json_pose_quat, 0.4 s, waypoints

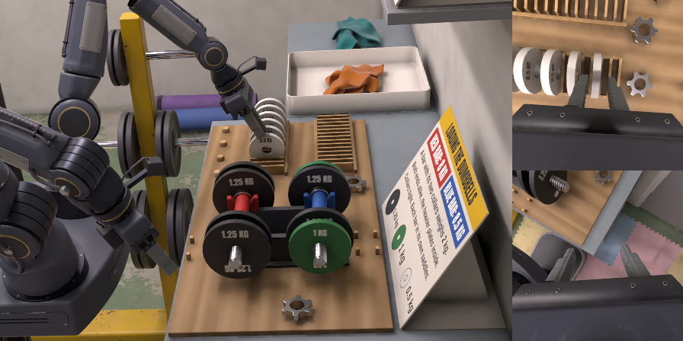R 327 -318 1072, 36 25 -90, 57 -82 0, 69. L 450 366 951, 44 0 -90, 1 -100 0, 29. Base. Camera 607 -1432 1853, -8 87 -49, 100 6 -7
{"right": {"position": [0.327, -0.318, 1.072], "rotation": [0.069, -0.930, -0.291, -0.215], "gripper": 0.069}, "left": {"position": [0.450, 0.366, 0.951], "rotation": [0.001, -0.974, -0.002, -0.225], "gripper": 0.029}, "base": [0.000, 0.000, 0.000]}

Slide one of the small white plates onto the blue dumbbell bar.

{"right": {"position": [0.328, -0.318, 1.072]}, "left": {"position": [0.464, 0.368, 0.924], "rotation": [0.002, -0.974, -0.003, -0.224]}}
